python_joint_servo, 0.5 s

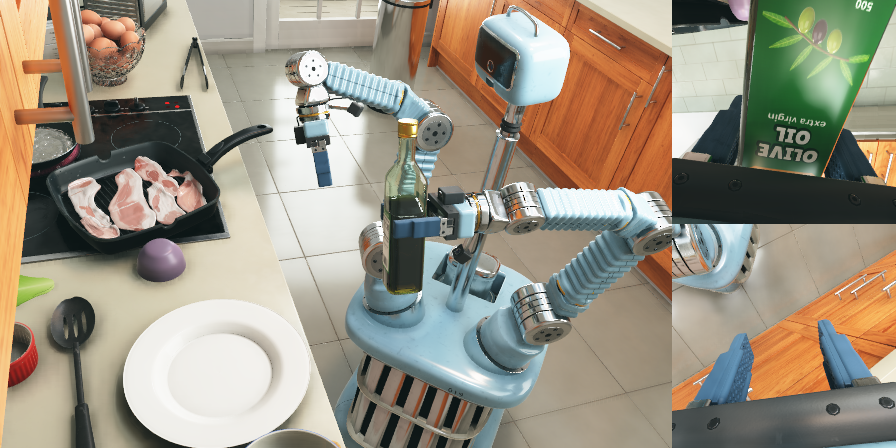R joints 59 -33 15 88 22 115 23, 228 -308 947, 22 39 -89, 82 42 39, 62. L joints -53 -4 -6 101 10 12 -39, 426 -83 1063, 62 -78 -5, 76 58 28, 66. Torso joints 232. Camera 1199 140 1670, -72 -30 -62, -45 89 10
right.servo_j([1.032, -0.572, 0.264, 1.535, 0.384, 2.013, 0.402])
right.gripper.move(0.062)
left.servo_j([-0.926, -0.067, -0.103, 1.761, 0.167, 0.205, -0.689])
left.gripper.move(0.066)
torso.move(0.232)

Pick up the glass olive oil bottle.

right.servo_j([0.972, -0.391, 0.517, 1.213, 0.572, 2.009, 1.331])
left.servo_j([-0.254, -0.287, 0.449, 2.069, -0.376, 0.024, -0.300])
left.gripper.move(0.056)
